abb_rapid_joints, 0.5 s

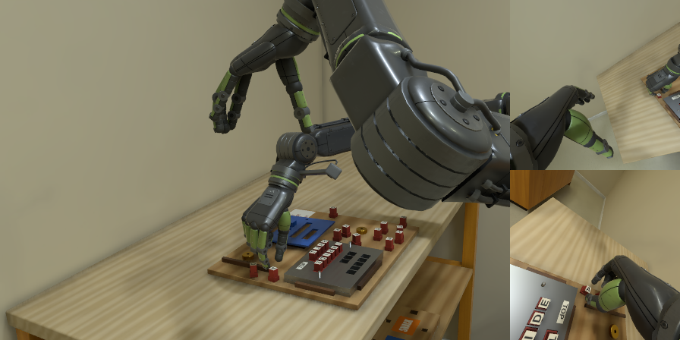R joints 79 17 -85 78 88 -54 -15, 530 52 60, 0 0 -100, 31 95 0, 11, tips 15 28 125, 15 65 126, 7 43 74, -10 40 66, -21 39 59. L joints 117 57 -73 109 -93 100 -130, 443 254 369, 0 0 -100, -100 0 0, 96, tips 15 12 123, 21 -106 124, 4 -106 125, -13 -107 122, -28 -104 102. Torso joints 419. Base. Camera 147 936 515, 40 -87 -27, -91 -41 -5
T_ROB_R: MoveAbsJ [79.4,17.5,-84.9,77.6,88.3,-53.5,-15.0], vmax, fine, tool0;
T_ROB_R: g_MoveTo 11.0;
T_ROB_R: Set_thumb [14.6,28.2,124.9];
T_ROB_R: Set_index [15.4,64.9,125.6];
T_ROB_R: Set_middle [6.6,43.3,73.8];
T_ROB_R: Set_ring [-9.5,40.0,65.6];
T_ROB_R: Set_little [-21.2,39.0,59.3];
T_ROB_L: MoveAbsJ [116.6,57.5,-72.8,108.7,-92.7,99.7,-129.9], vmax, fine, tool0;
T_ROB_L: g_MoveTo 96.0;
T_ROB_L: Set_thumb [15.0,12.0,123.1];
T_ROB_L: Set_index [21.1,-105.6,124.2];
T_ROB_L: Set_middle [4.0,-106.2,125.3];
T_ROB_L: Set_ring [-12.6,-106.9,121.5];
T_ROB_L: Set_little [-28.2,-104.4,102.2];
Set_torso [419.4];
Set_base [0.0,0.0,0.0];

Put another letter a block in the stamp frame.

T_ROB_R: MoveAbsJ [77.5,17.3,-85.5,77.4,86.8,-52.0,-15.2], vmax, fine, tool0;
T_ROB_R: g_MoveTo 2.2;
T_ROB_R: Set_thumb [14.6,35.2,124.9];
T_ROB_R: Set_index [15.4,58.9,125.6];
T_ROB_R: Set_middle [6.6,43.5,73.3];
T_ROB_R: Set_ring [-9.5,40.0,65.7];
T_ROB_R: Set_little [-21.0,39.1,58.6];
